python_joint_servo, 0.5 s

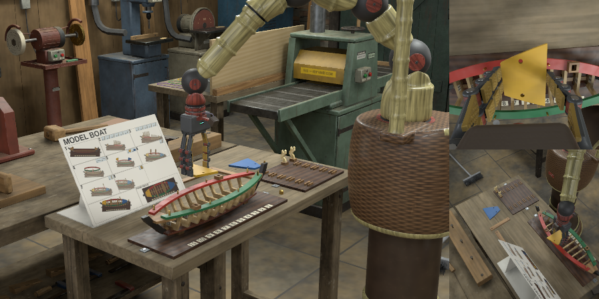R joints -44 39 30 69 -1 43 45, 520 471 157, 0 -1 -100, -1 -100 1, 74. Torso joints 415. Camera -837 1945 828, 62 -73 -29, -77 -64 0
arm.servo_j([-0.770, 0.674, 0.517, 1.205, -0.015, 0.746, 0.789])
arm.gripper.move(0.074)
torso.move(0.415)

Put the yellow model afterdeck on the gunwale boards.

arm.servo_j([-0.916, 0.841, 0.402, 0.999, -0.001, 0.899, 0.916])
arm.gripper.move(0.065)
